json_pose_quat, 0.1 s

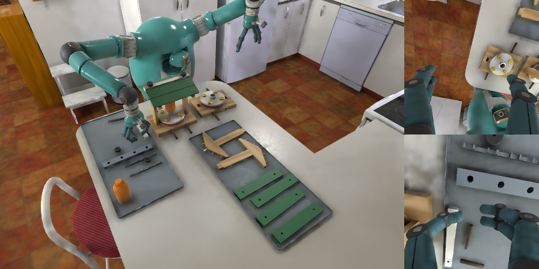R 445 -389 47, 0 1 -100, 17 -98 -1, 26, tips 0 -22 129, 12 21 130, -12 21 130. L 424 258 315, 0 0 -100, 14 -99 0, 126, tips 0 75 145, 12 -74 147, -12 -74 147. Base. Camera 1312 -626 874, -60 41 -69, 57 82 0
{"right": {"position": [0.445, -0.389, 0.047], "rotation": [0.004, -0.996, -0.087, 0.001], "gripper": 0.026, "thumb": [0.000, -0.022, 0.129], "index": [0.012, 0.021, 0.130], "middle": [-0.012, 0.021, 0.130]}, "left": {"position": [0.424, 0.258, 0.315], "rotation": [0.000, 0.998, 0.070, -0.001], "gripper": 0.126, "thumb": [0.000, 0.075, 0.145], "index": [0.012, -0.074, 0.147], "middle": [-0.012, -0.074, 0.147]}, "base": [0.000, 0.000, 0.000]}

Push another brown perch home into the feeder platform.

{"right": {"position": [0.444, -0.389, 0.046], "rotation": [0.004, -0.996, -0.087, 0.002], "index": [0.012, 0.022, 0.130], "middle": [-0.012, 0.022, 0.130]}, "left": {"position": [0.424, 0.257, 0.315]}, "base": [0.004, 0.031, -0.079]}
